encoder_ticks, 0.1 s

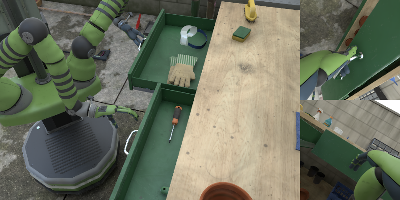R joints -69 65 -22 127 -2 -70 10, 422 280 0, 36 53 -77, 44 63 64, 118, tips 15 -28 141, 23 110 144, 6 110 144. L joints 113 33 -29 121 64 107 -5, -28 595 110, 91 18 36, -34 -11 93, 0, tips 73 -112 91, 22 -80 121, 5 -85 129. Torso joints 333. Camera 1204 50 1050, -60 28 -75, 46 89 -4
1258,2789,1793,3489,2021,1252,2164,118,15,-28,141,23,110,144,6,110,144,3337,2429,1718,3429,2780,3261,1994,0,73,-112,91,22,-80,121,5,-85,129,333

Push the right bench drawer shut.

1261,2791,1792,3473,2018,1265,2165,118,15,-28,141,23,110,144,6,110,144,3330,2420,1701,3429,2767,3239,2022,0,73,-113,91,20,-77,120,2,-78,125,333
